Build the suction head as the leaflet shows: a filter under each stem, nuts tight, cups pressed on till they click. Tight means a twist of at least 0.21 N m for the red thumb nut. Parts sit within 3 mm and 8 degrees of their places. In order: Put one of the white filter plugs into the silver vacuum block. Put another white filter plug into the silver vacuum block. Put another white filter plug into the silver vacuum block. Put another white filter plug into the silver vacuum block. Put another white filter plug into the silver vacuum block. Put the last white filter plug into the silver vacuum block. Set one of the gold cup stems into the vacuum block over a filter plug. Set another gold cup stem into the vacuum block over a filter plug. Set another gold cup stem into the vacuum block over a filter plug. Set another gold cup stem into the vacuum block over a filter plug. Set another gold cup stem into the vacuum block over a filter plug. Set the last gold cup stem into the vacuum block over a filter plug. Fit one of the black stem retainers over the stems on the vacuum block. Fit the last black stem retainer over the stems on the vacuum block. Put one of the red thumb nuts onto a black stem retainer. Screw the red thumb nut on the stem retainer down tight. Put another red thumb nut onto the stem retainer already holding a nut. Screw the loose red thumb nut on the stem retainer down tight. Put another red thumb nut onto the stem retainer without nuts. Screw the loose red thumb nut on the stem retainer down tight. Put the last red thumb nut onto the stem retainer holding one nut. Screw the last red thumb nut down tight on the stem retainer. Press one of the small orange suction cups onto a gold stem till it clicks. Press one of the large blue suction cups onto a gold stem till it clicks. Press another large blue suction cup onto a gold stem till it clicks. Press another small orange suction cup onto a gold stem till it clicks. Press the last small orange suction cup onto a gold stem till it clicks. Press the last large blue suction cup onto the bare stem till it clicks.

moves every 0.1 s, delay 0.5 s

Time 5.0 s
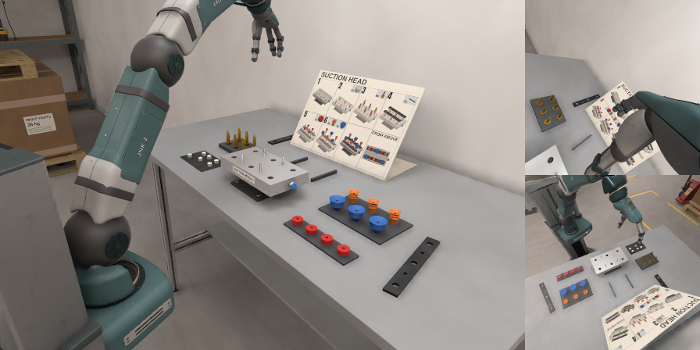C525 R502536527499600500553500585096t515488623i521606624m504606625e450527434

hold
B500500503
B500500510
B500500521
R499500500 B500500532
B500500542
R499500500 B500500551
B500500559
R499499500 B500500566
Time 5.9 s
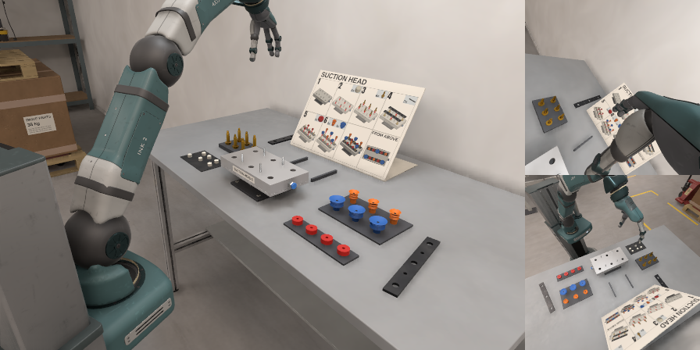C525 R498536529499600500550500586096t515488623i521606624m504606625e449527435

B500500572
B500500577
B500500580
R499500500 B500500582
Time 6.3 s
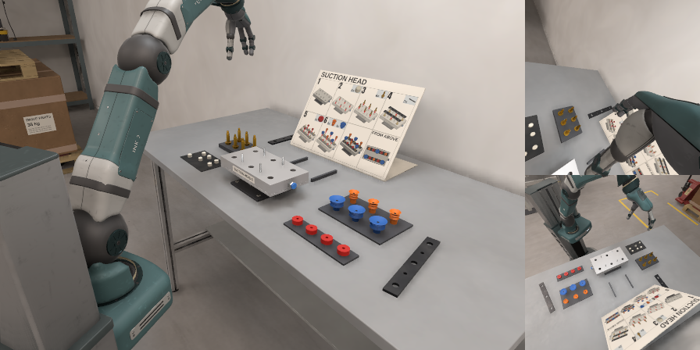C525 R475536539499600500537500593096t515488623i521606624m504606625e440527439

B500500583
B500500582
R500500500 B500500580
B500500576
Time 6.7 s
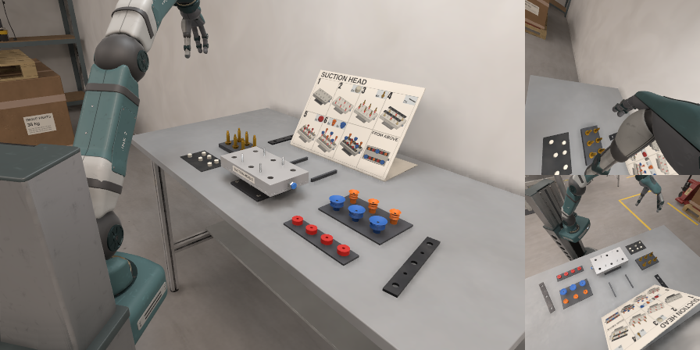C525 R439536548499600500516500599096t515488623i521606624m504606625e426527442

B500500571
B500500565
B500500557
R501500500 B500500548
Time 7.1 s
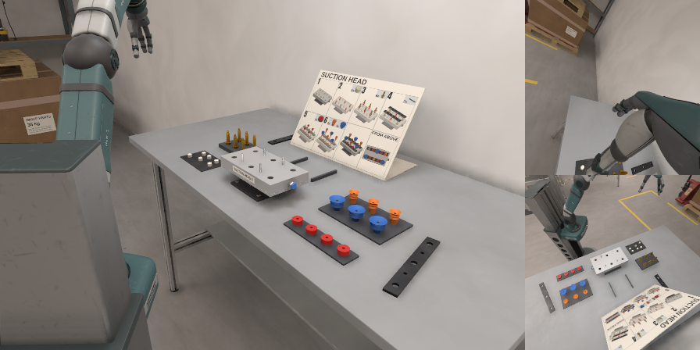C525 R398536549499600500492500600096t515488623i521606624m504606625e411527443

B500500539
B500500529
B500500519
R501500501
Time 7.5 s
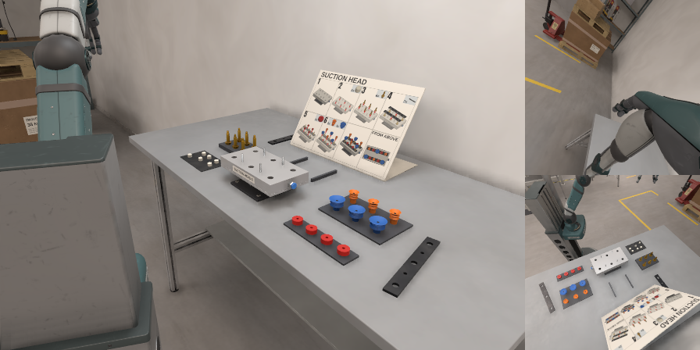C525 R365536542499600500473500596096t515488623i521606624m504606625e399527441

B505500494
B514500478
R501501502 B524499461
R501501503 B533498446
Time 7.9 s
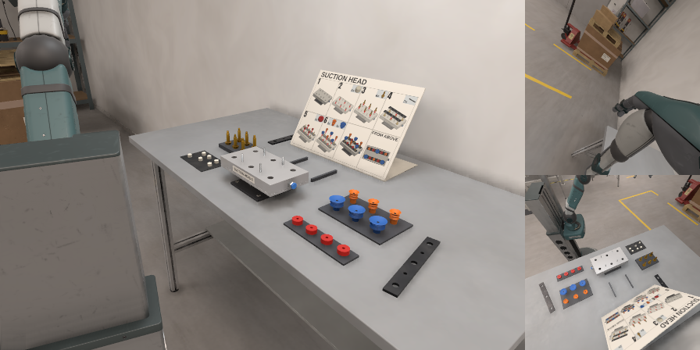C525 R351536537499600500464500593096t515488623i521606624m504606625e393527439

B540498436
B543497431
R500501501 B544497429
B542497432
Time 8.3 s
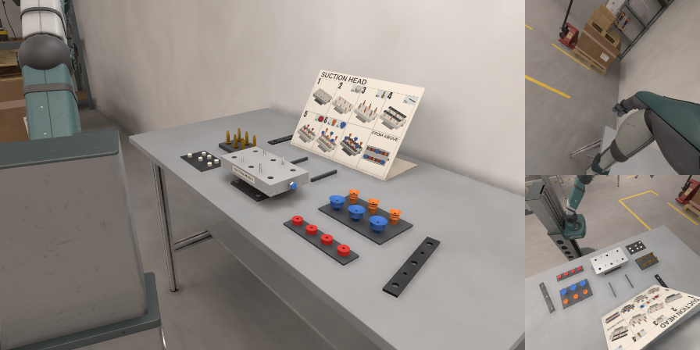C525 R358536545500600500470500595096t515488623i521606624m504606625e395527445

B538498441
B530499453
R500499498 B521499468
R499499498 B510500483
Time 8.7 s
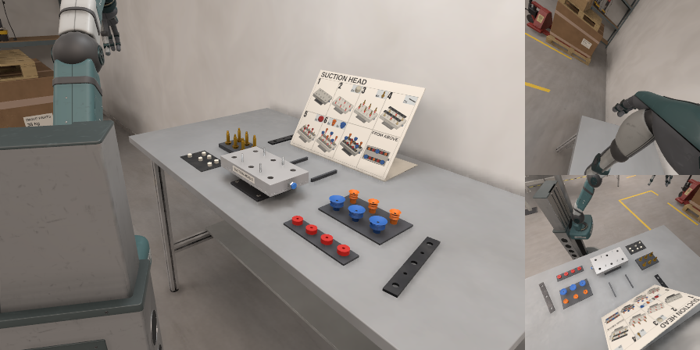C525 R388536570500600500489500599096t515488623i521606624m504606625e404527465

R498499498
hold
hold
hold
